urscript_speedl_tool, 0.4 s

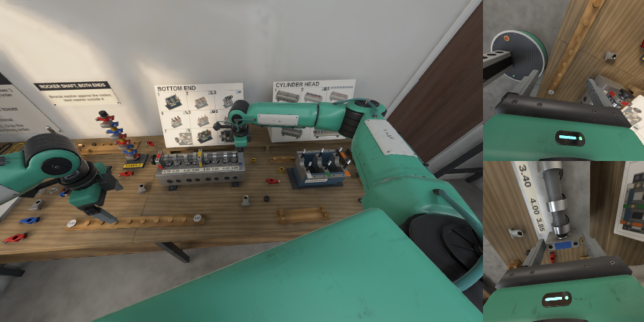R -6 530 507, -1 100 1, -9 -1 100, 76. L -381 448 223, 0 100 0, -30 0 95, 99. Base. Camera 1476, 0 76 65, 100 0 0

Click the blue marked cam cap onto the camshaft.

speedl(in_tool([-0.002, -0.008, -0.070, 0.00, 0.00, 0.00]), a=5) # right
rq_move(78) # right
speedl(in_tool([0.000, 0.000, 0.000, 0.00, 0.00, 0.00]), a=5) # left
rq_move(25) # left
set_base([0.000, 0.000, 0.000])
